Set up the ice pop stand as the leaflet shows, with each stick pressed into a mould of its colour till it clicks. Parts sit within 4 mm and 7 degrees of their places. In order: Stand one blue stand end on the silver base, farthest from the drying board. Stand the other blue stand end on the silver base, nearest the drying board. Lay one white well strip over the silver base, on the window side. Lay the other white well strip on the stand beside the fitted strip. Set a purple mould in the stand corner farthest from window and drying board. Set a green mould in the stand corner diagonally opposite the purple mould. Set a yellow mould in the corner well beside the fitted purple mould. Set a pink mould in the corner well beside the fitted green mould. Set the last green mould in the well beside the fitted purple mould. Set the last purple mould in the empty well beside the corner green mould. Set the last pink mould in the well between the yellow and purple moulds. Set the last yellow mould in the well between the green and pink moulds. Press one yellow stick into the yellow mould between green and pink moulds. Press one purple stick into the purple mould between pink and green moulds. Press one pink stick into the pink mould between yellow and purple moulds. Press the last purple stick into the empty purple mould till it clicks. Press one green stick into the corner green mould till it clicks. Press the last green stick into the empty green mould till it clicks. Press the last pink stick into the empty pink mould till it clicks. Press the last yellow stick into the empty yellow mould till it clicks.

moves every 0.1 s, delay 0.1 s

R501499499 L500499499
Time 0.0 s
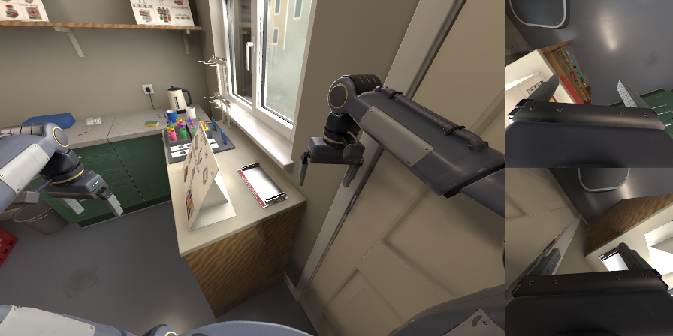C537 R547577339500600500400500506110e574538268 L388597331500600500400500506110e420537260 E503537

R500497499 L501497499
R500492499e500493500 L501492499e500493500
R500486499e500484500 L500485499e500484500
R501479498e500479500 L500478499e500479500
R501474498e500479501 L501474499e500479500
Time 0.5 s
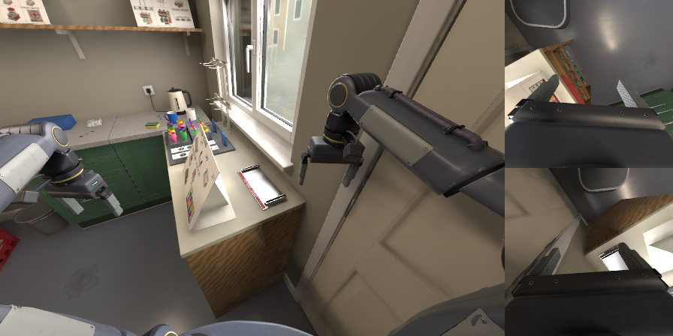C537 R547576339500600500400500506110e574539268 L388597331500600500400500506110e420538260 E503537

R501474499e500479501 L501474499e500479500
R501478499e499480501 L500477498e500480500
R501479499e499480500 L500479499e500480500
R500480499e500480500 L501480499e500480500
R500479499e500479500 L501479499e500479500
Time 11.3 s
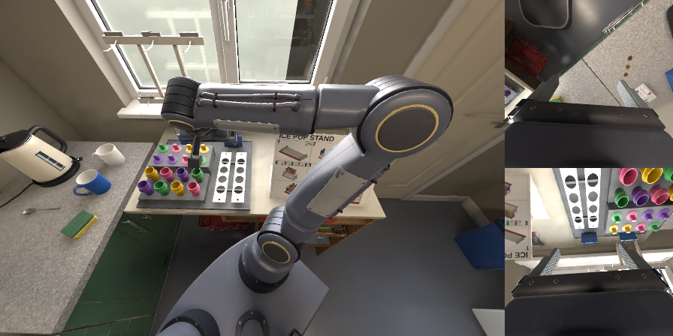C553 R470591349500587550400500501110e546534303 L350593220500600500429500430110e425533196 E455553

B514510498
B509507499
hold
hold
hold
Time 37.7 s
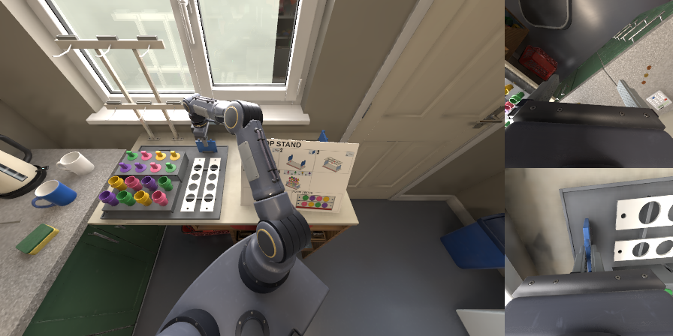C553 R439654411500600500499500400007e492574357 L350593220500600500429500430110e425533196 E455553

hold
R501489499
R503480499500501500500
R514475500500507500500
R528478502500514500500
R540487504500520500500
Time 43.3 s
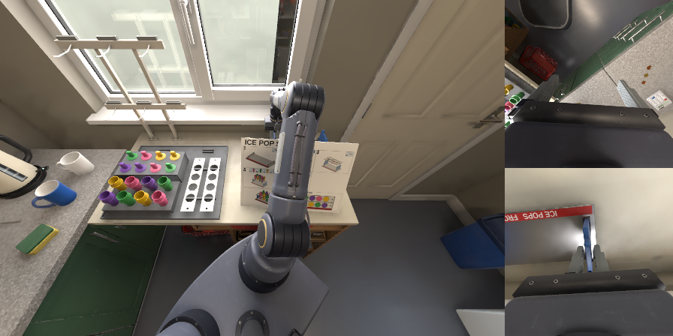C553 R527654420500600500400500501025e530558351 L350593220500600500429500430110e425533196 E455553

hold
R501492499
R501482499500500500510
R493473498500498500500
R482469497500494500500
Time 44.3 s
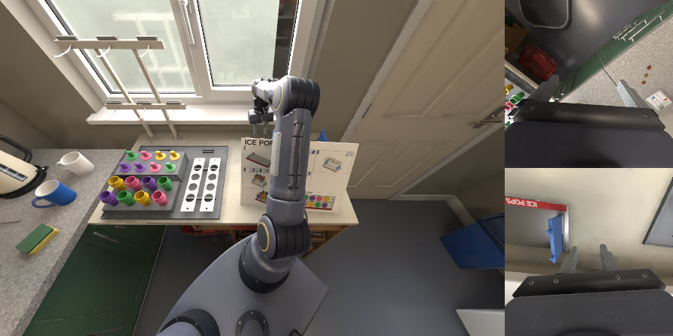C553 R506642418500600501403500477040e524553347 L350593220500600500429500430110e425533196 E455553

R448499493500483500500
R447499493500483500500
R447500492500483500500
R448500489500482501500
R452501484500482501500
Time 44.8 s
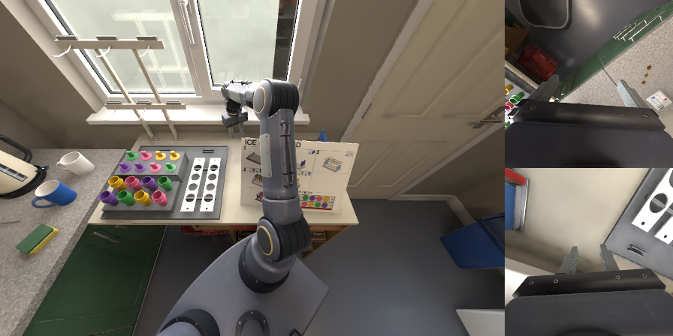C553 R476642414500600500416501446040e513556349 L350593220500600500429500430110e425533196 E455553

R453502478500480500500
R457502473500480500500
R462503466500480500500
R466504461500479500500
R470505457500479501500
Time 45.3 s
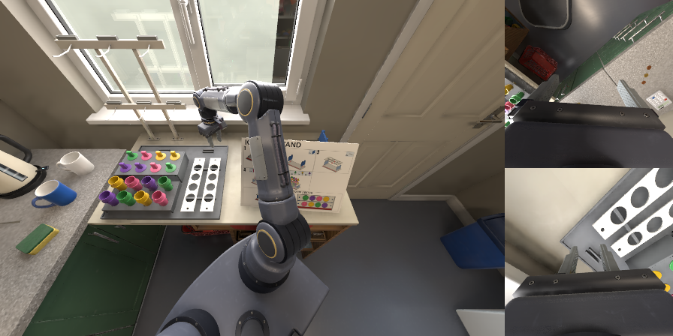C553 R451644398501600500445501416040e502555347 L350593220500600500429500430110e425533196 E455553

R474505454500479501500
R478505452500480500500
R478505451499480500500
R479505454500480500500
R479506454500481500500e491498495
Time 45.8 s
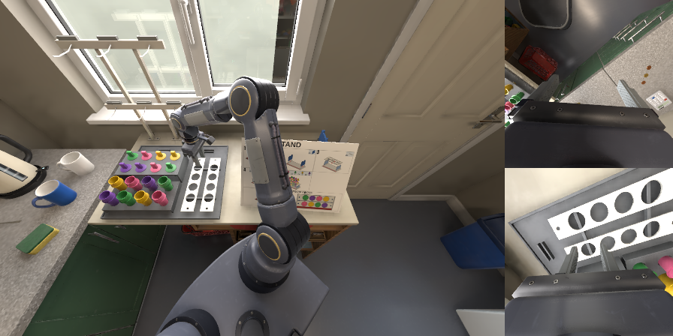C553 R438647375500600500478500402040e499551342 L350593220500600500429500430110e425533196 E455553

R483505463499485500500
R488503473499489500500
R494501486500494500500
R499500495
hold
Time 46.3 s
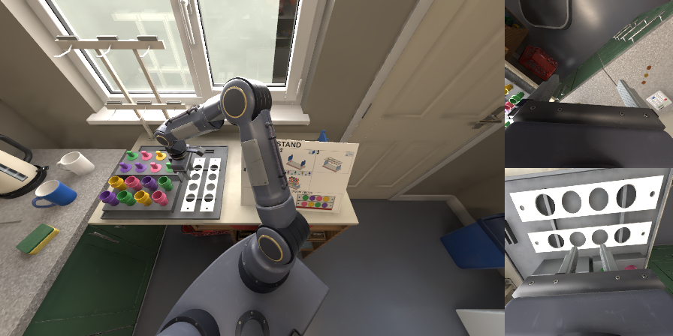C553 R431649360501600500499500400040e495551340 L350593220500600500429500430110e425533196 E455553

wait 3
R502499500
hold
R502500500
hold
hold
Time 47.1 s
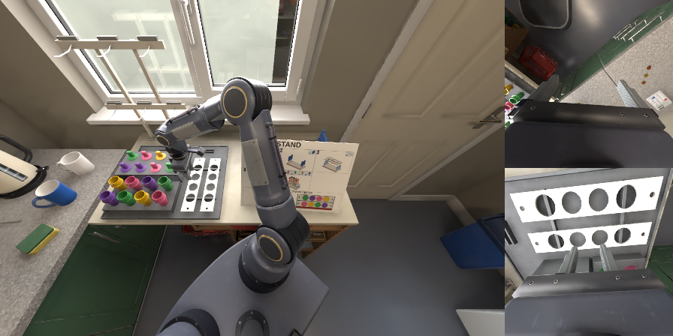C553 R431649360500600500499500400040e496550340 L350593220500600500429500430110e425533196 E455553

R501506500
R501514500
R501522500
R501526500500500501500
R501524499
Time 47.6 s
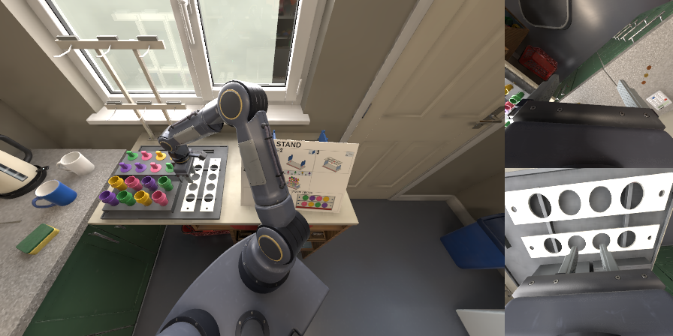C553 R431657360500600500499500400040e493553341 L350593220500600500429500430110e425533196 E455553

R502521499
R502517500
R501512500
R500506499
R501501499
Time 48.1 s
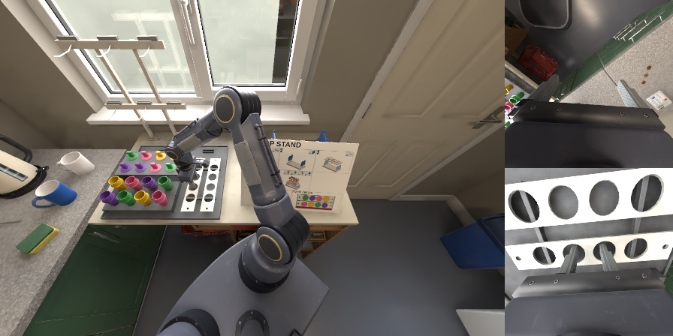C553 R431666360500600500499500400040e490557344 L350593220500600500429500430110e425533196 E455553

hold
R501499500500500500460
hold
hold
hold
hold
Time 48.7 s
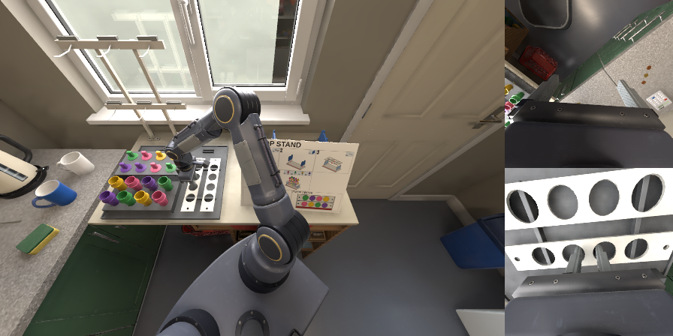C553 R431667360500600500499500400017e490557344 L350593220500600500429500430110e425533196 E455553

hold
hold
hold
R501488500
R501476500
R501462499
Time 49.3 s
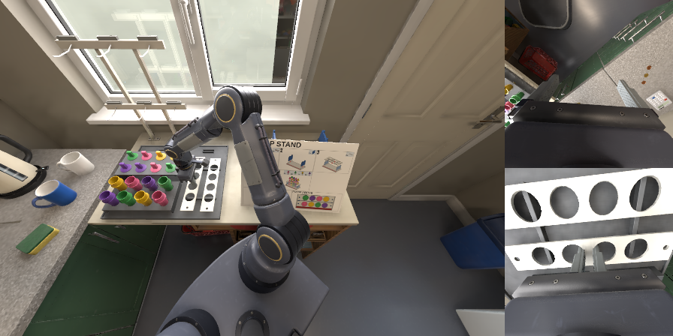C553 R431662360500600500499500400013e491555343 L350593220500600500429500430110e425533196 E455553

R501451500
R501446500
R501445499
R501446499
R501445500
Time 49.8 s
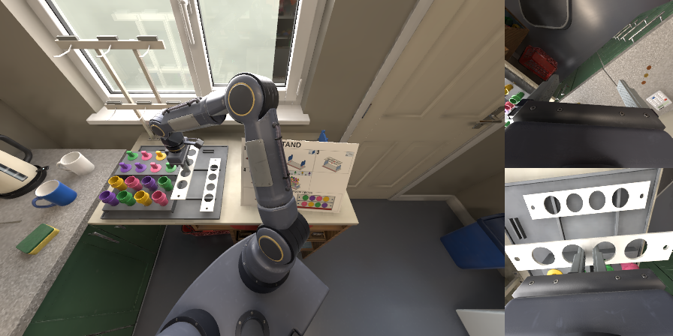C553 R431636360500600500499500400013e499547337 L350593220500600500429500430110e425533196 E455553

R501445500
R501446500
R502446500
R506448502500501500500
R517453508500505500500
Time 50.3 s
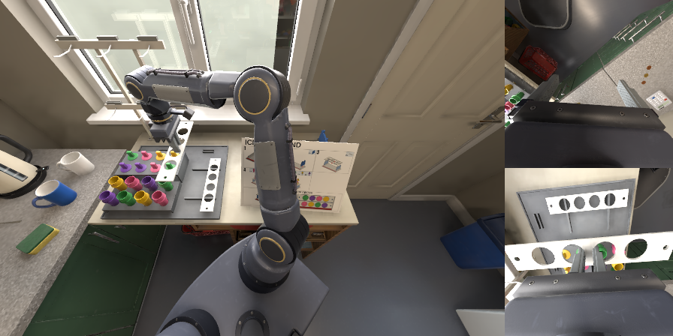C553 R432603361500600500499500400013e505541330 L350593220500600500429500430110e425533196 E455553

R529463514500510500500
R540476520500514500500
R546490524500516500500
R550496526500517499500
R549498524500516499500
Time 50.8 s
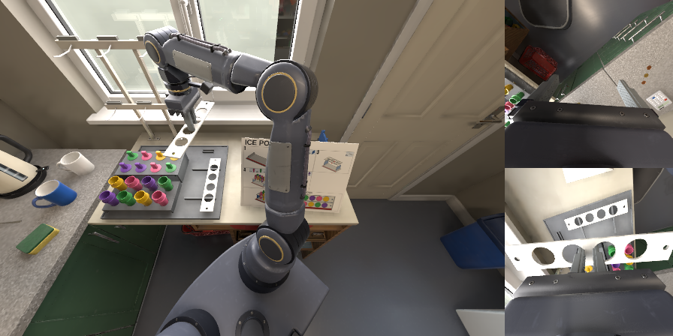C553 R451592370499600500476500403013e514538327 L350593220500600500429500430110e425533196 E455553

R548498524500516500500
R548498524500516500500
R550498525500517500500
R549497525500517500500
R549497525501517500500
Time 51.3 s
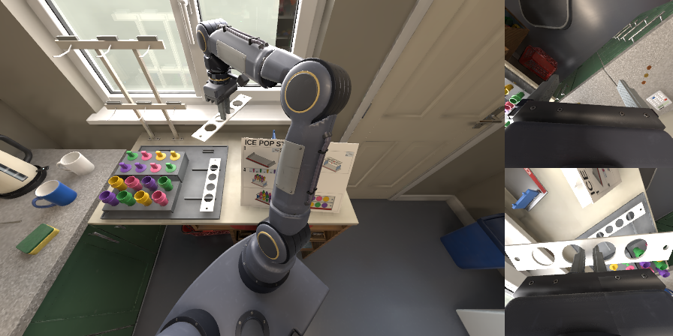C553 R477591384499600500447499415013e525536323 L350593220500600500429500430110e425533196 E455553

R549498525501517499500
R548498524500516499500
R548498524500516500500
R548498524500517500500
R548498524500517500500
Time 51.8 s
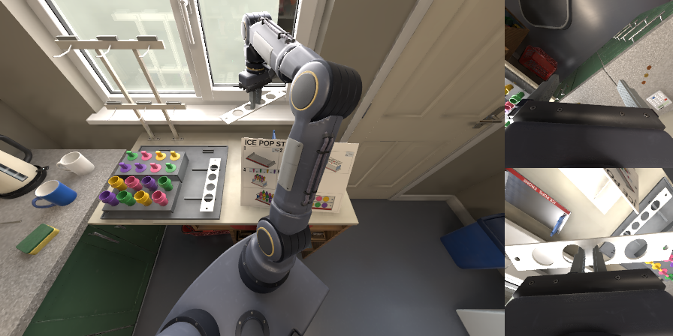C553 R504590398499600500423499437013e529537324 L350593220500600500429500430110e425533196 E455553

R548497524500516500500
R550498524501516499500
R549500525501517499500
R548503524500517500500
R547509523500516500500
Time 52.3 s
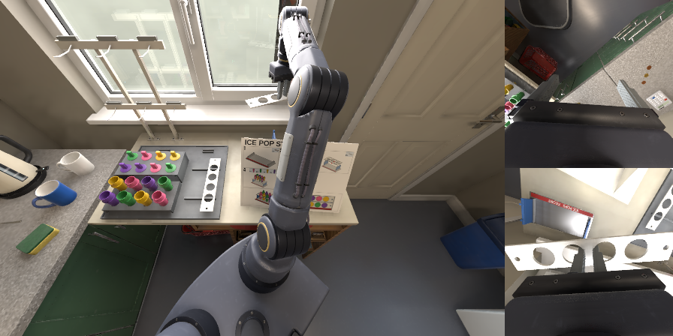C553 R530590412500600500407500465013e530543333 L350593220500600500429500430110e424533196 E455553

R545516523501515499500
R542524521501514499500
R538532518500513500500
R531538515500511500500
R524543512501508500500
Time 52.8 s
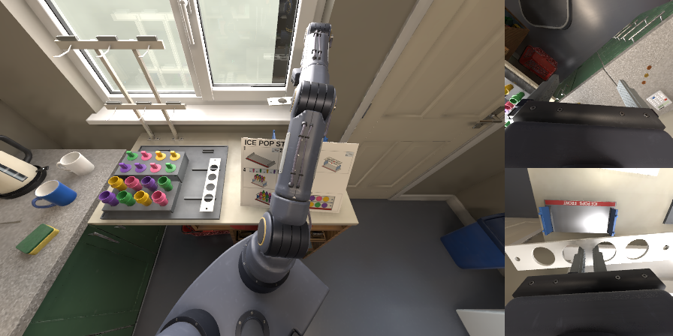C553 R554606424500600499400500493013e536559349 L350593220500600500429500430110e424533196 E455553

R518549508501506500500
R512551505501504500500
R507550503500503499500
R504548501e505509504
R502539499
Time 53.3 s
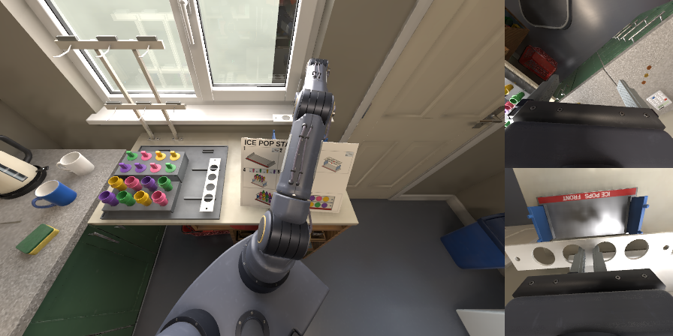C553 R561634428500600499400500500013e539565353 L350593220500600500429500430110e424533196 E455553

R501526498
R500511499501500500500
hold
hold
hold
hold
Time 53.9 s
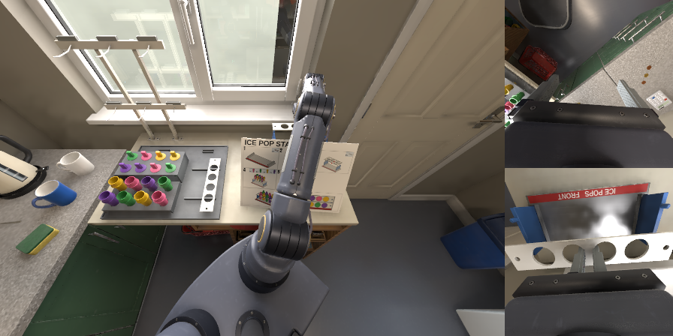C553 R561641428500600500400500500013e540566354 L350593220500600500429500430110e424533196 E455553

R500498498
R499498497
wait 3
R500500499
R500502499
R500504499
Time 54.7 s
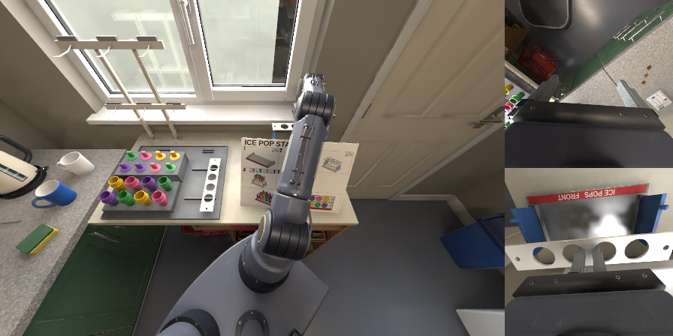C553 R561641427500600500400500500013e540566353 L350593220500600500429500430110e424533196 E455553

R500504498
R500504498
R501504499
R501504499
R500504499
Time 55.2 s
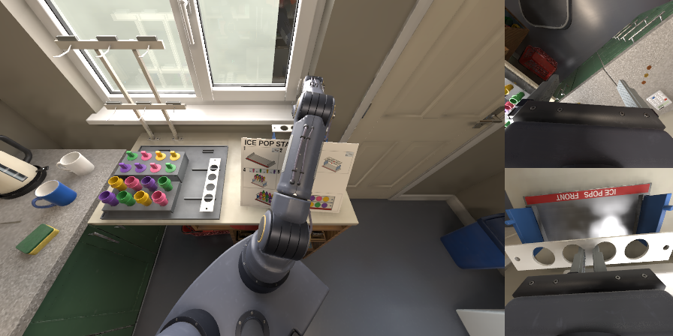C553 R561644427500600500400500500013e540566354 L350593220500600500429500430110e424533196 E455553

R500504499
R500504499
R500504498
R500504498
R501504499
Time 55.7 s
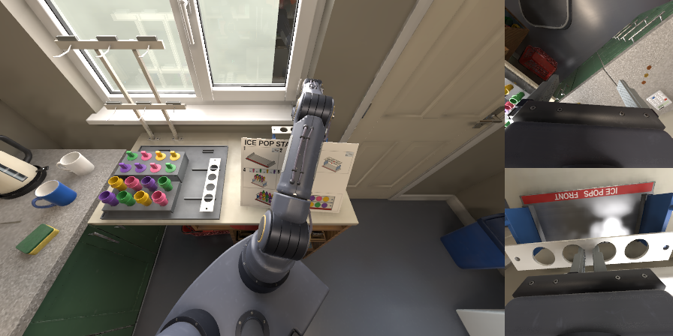C553 R561647427500600500400500500013e540567354 L350593220500600500429500430110e424533196 E455553

R501505499
R500504499
R500504499
R500502499
hold
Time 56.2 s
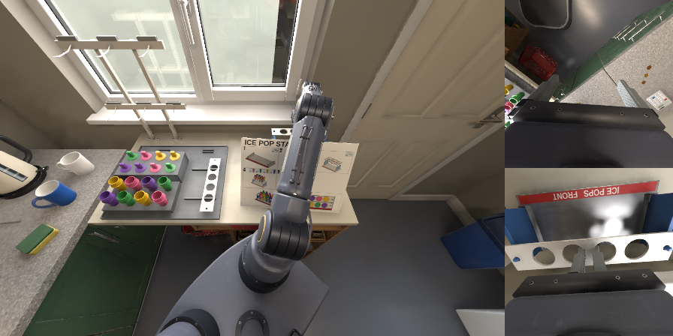C553 R561650427500600500400500500013e540568355 L350593220500600500429500430110e424533196 E455553

R500499499
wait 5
R500499499500500500527
hold
hold
hold
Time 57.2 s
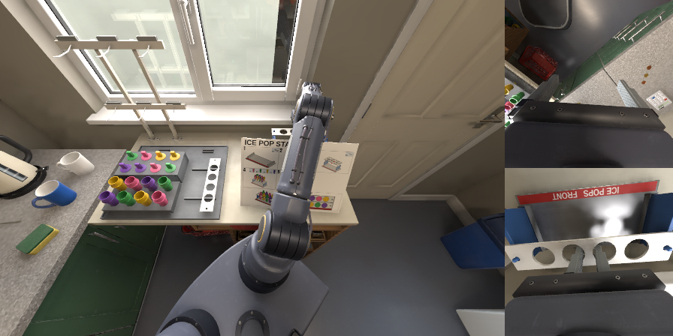C553 R561650427500600500400500500035e540568355 L350593220500600500429500430110e424533196 E455553

hold
hold
R501494498
R501485498
R496475498500499500500
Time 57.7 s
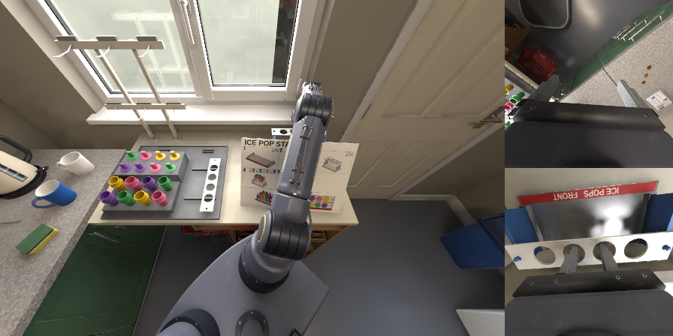C553 R561648427500600500400500500040e540568355 L350593220500600500429500430110e424533196 E455553

R487467498500496500500
R474469496500493500500
R460479494500489500500
R451488493500486500500
R449491492500485500500
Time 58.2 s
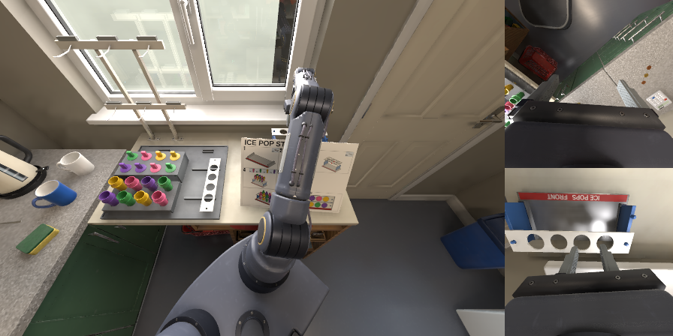C553 R547635426500600500401500487040e536560351 L350593220500600500429500430110e424533196 E455553

R449490492500485501500
R449490492500485501500
R449491492500485500500
R450491493500486500500
R448491492500485500500
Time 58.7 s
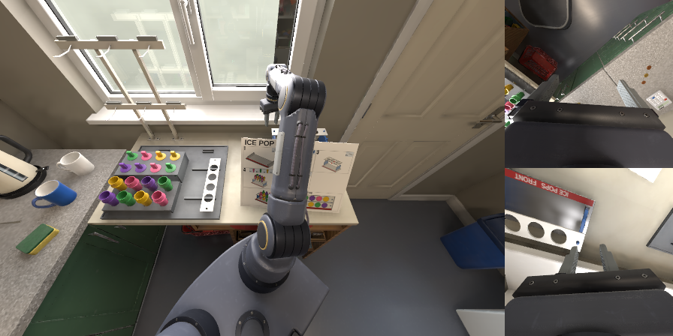C553 R519630422500600500409500459040e527553346 L350593220500600500429500430110e425533196 E455553

R449491491500485500500
R450491488499485500500
R451492483499484500500
R454493477500482501500
R457494472500482501500
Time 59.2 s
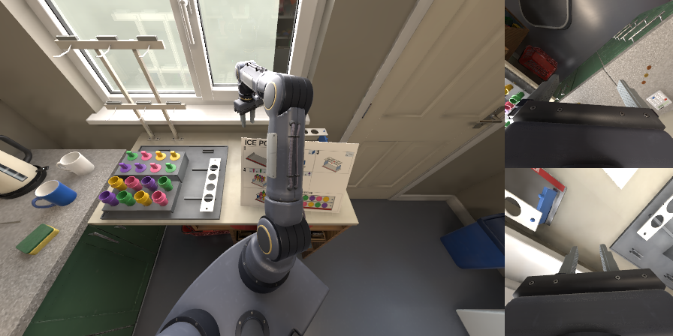C553 R491626416500600500425500434040e519551345 L350593220500600500429500430110e425533196 E455553

R460495467500482500500
R464496463500481500500
R469497459500482501500
R473498456500482501500
R476499455500483500500
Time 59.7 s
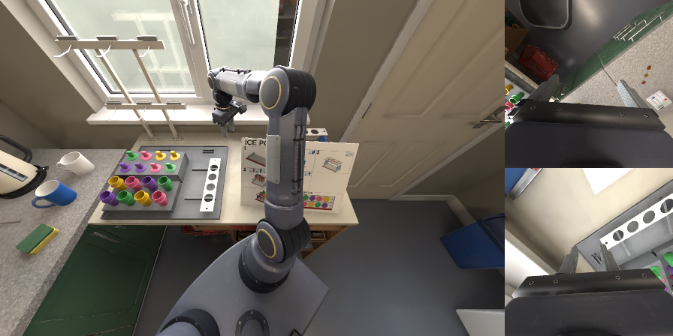C553 R469624394500600500455500411040e517543335 L350593220500600500429500430110e425533196 E455553

R476499453500482500500
R477500454499482500500
R477504454499483500500
R479512457500484500500
R482523463500486500500
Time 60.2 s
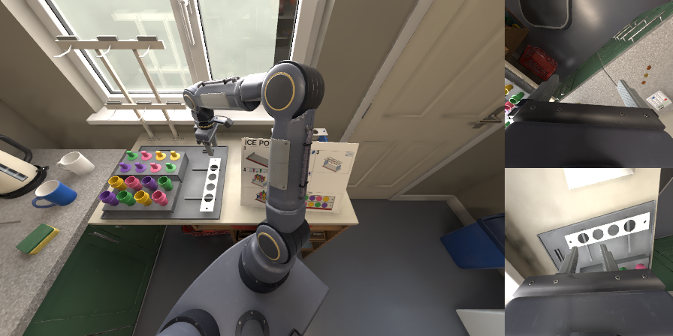C553 R456627369500600500487500401040e517539329 L350593220500600500429500430110e425533196 E455553

R486535471499489500500
R491544481499493500500
R496541490500496501500
R499530496
R501519498
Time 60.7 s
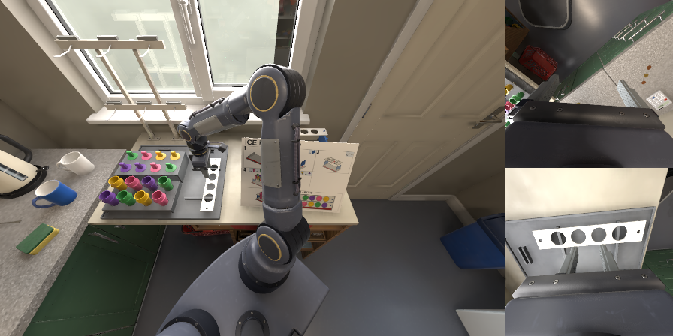C553 R451647360500600500500500400040e509542334 L350593220500600500429500430110e425533196 E455553

hold
R501501500
hold
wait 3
R502499500
R502500500
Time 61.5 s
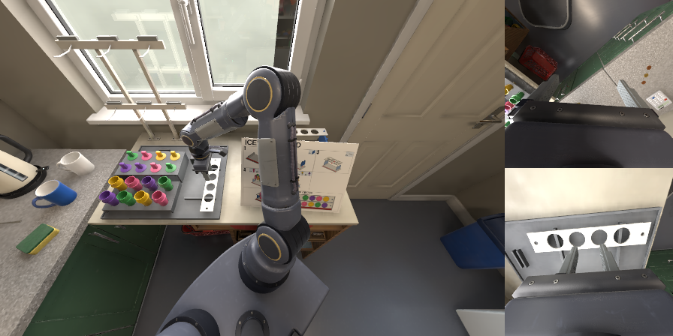C553 R451649360500600500500500400040e509543334 L350593220500600500429500430110e425533196 E455553

R501500500
hold
hold
R501507499
R501515499
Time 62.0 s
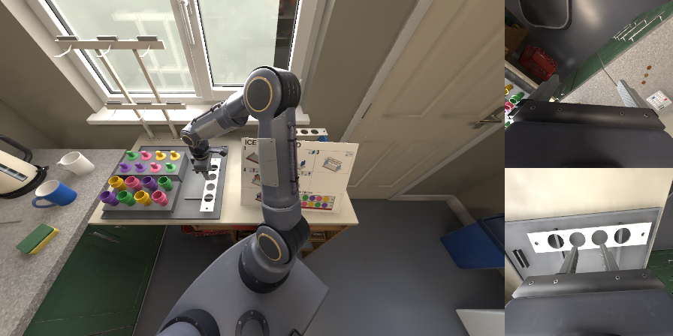C553 R451650360500600500500500400040e509543334 L350593220500600500429500430110e425533196 E455553

R501521500
R501525500
R501525499
R501522499
R501517500
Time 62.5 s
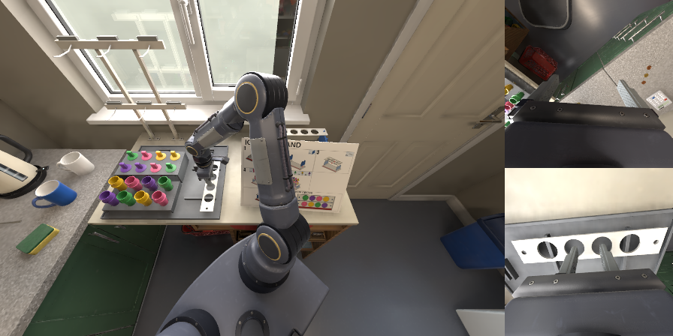C553 R451663360500600500500500400040e502548340 L350593220500600500429500430110e425533196 E455553

R501511500
R501505499
hold
R501500500
R501499500500500500460
R501499500
hold
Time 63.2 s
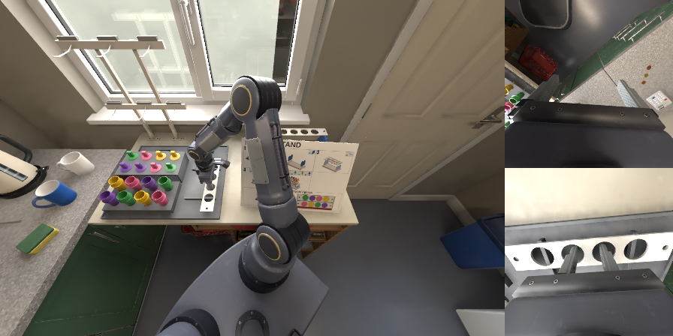C553 R451667360500600500500500400040e501550341 L350593220500600500429500430110e425533196 E455553

hold
hold
hold
hold
hold
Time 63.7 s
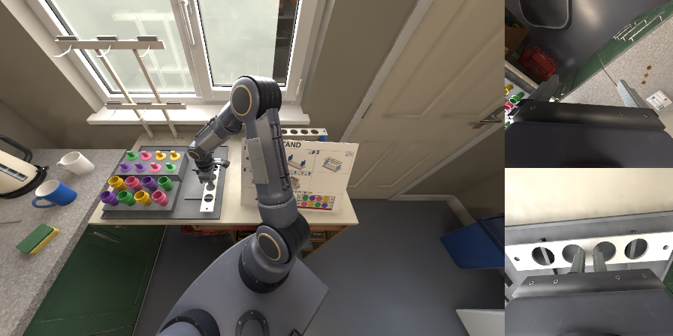C553 R451667360500600500500500400013e501550341 L350593220500600500429500430110e425533196 E455553

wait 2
R501490500
R501478500
R501464499
R501454499
R501449499
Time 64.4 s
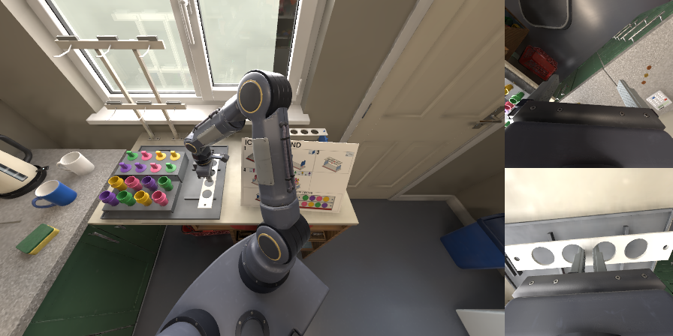C553 R451652360500600500499500400013e507544335 L350593220500600500429500430110e425533196 E455553

R501447500
R502448502500501500500
R503450506500503500500
R509456518500507500500
R516467530500512500500
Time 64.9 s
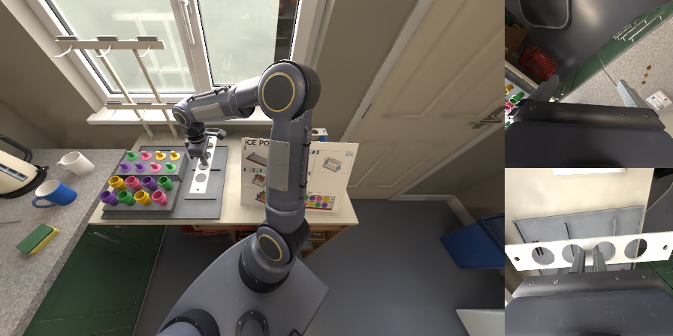C553 R453625364500600500494500400013e517538327 L350593220500600500429500430110e425533196 E455553

R521482540500516499500
R523494543500518499500
R524499546500519500500
R525500546500520500500
R526500546500520500500
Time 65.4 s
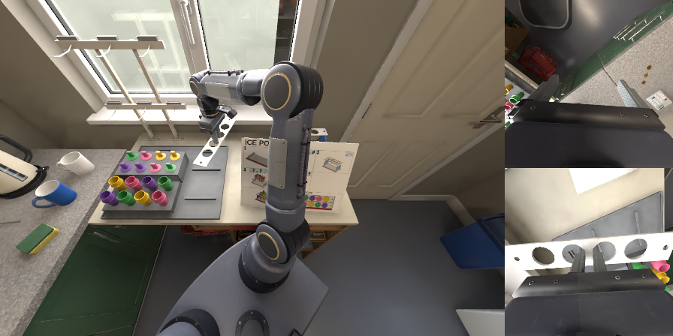C553 R464620385500600499464499407013e517540330 L350593220500600500429500430110e425533196 E455553

R528501545501520500500e500513518
R531502540501519500500
R536504536501520500500
R541505529501519500500
R545507523501519500500
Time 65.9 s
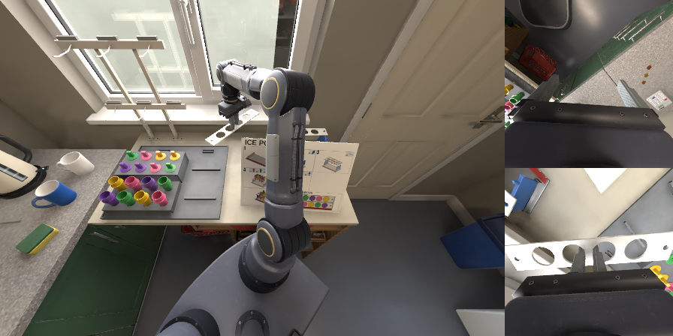C553 R484622409500600500429500429013e518547340 L350593220500600500429500430110e425533196 E455553

R548509515500518500500
R550510510500516500500
R551511504500515500500
R550511500501514500500
R551511498500514500500
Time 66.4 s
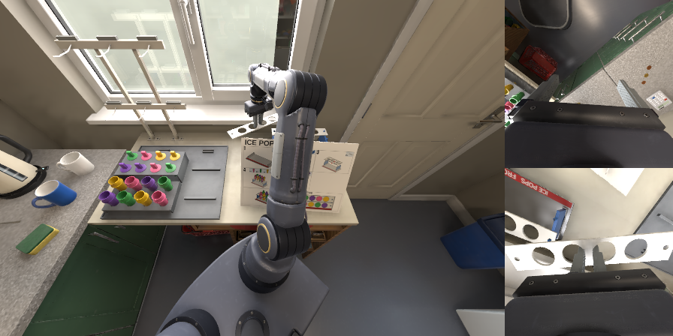C553 R508628414500600500412500452013e524548341 L350593220500600500429500430110e425533196 E455553

R551511498500514500500
R551512498500513500500
R551512498500513499500
R550511498500514499500
R551511498500514500500
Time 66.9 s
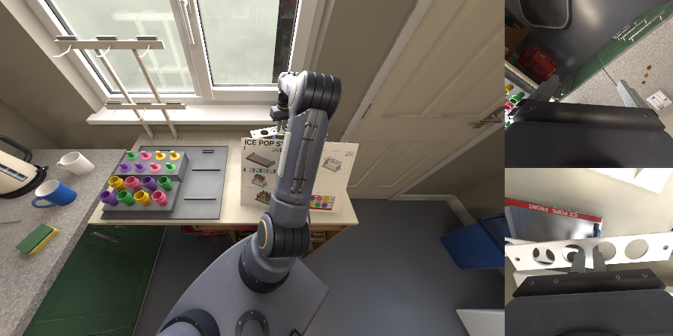C553 R535635413500600500403500476013e532548340 L350593220500600500429500430110e424533196 E455553

R550511498501513500500
R548511498501513500500
R537508498500510500500
R523505499500506500500
R512502499500503499500
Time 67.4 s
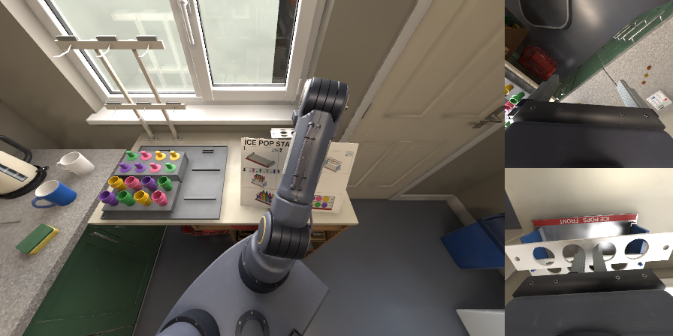C553 R559640413499600500400499499013e538552343 L350593220500600500429500430110e424533196 E455553

hold
hold
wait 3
R500499498
hold
hold
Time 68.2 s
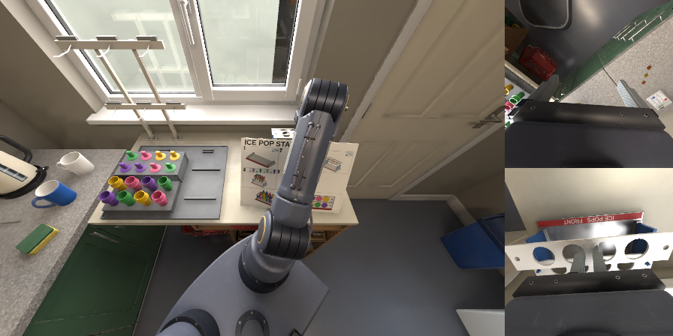C553 R561641413500600500400500500013e539553343 L350593220500600500429500430110e424533196 E455553

hold
R500500498
R500502498500500501500
R500503499
R500504499
R500505499
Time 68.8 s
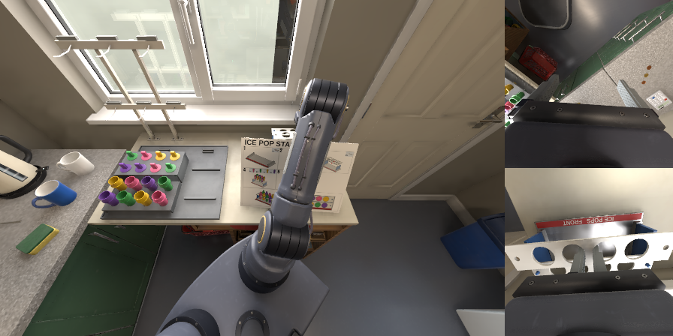C553 R561642412499600500400499500013e539554344 L350593220500600500429500430110e424533196 E455553

R500505499
R500504499
R501504499
R501504498
R500504498
